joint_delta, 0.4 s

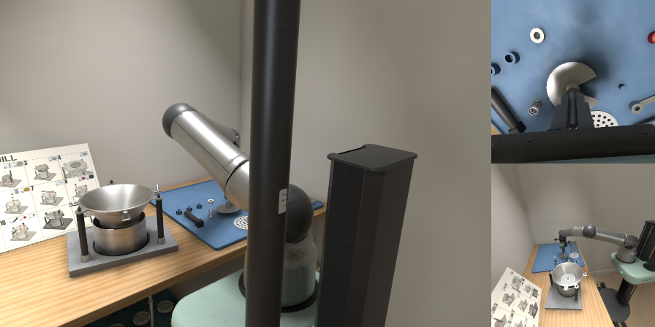R joints -6 69 -63 81 63 69 -42, 580 -288 76, 0 0 -100, -38 -93 0, 9. Torso joints 590. Base. Camera -353 437 567, 72 -63 -29, -65 -76 2

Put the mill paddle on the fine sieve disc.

R453439449514460556533491 B500500500
